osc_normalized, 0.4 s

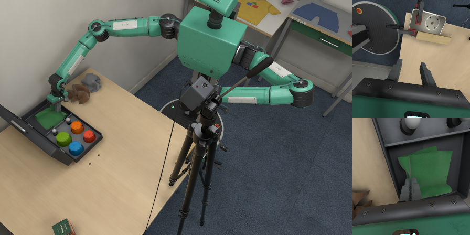R 640 -686 36, 28 -5 -96, 95 -16 28, 3. L 413 127 246, 2 -17 -98, 99 -12 4, 43. Base. Camera 1292 260 1418, -56 -17 -81, -43 90 11

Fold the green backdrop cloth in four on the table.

[-0.012, -0.004, -0.007, 0.003, 0.016, 0.000, 0.92, 0.000, 0.000, 0.000, 0.000, 0.000, 0.000, 0.21, 0.000, 0.000, 0.000]
